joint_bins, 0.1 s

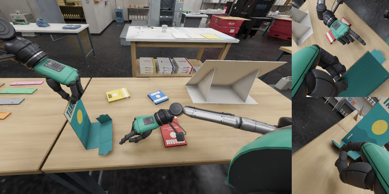R joints 24 66 -46 118 109 -40 -64, 365 -103 21, 8 36 -93, 15 92 37, 0, tips 33 78 94, 29 110 122, 6 41 64, -10 38 59, -22 38 55. L joints 73 28 -46 84 97 -102 -58, 479 80 219, 4 4 -100, 37 93 5, 0, tips 15 -39 124, 23 -53 124, 6 -49 124, -10 -43 56, -22 -42 51. Torso joints 289. Base. Camera 114 -34 493, 69 -31 -65, -38 -92 3

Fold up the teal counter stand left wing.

128 128 128 128 128 128 128 0 128 128 128 128 128 128 128 128 128 128 128 128 128 128 128 128 128 128 128 128 128 128 0 128 128 128 128 128 128 128 128 128 128 128 128 128 128 128 128 128 128 128
